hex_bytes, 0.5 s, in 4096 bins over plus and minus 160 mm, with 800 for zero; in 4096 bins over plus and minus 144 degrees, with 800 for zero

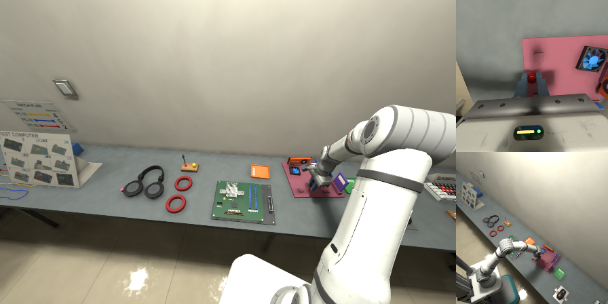R 428 658 449, 1 100 1, -7 -1 100, 17. Head 24 43. Camera 735, 0 68 73, 100 0 0

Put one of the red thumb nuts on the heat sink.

DC186866F80180566DFF4800800
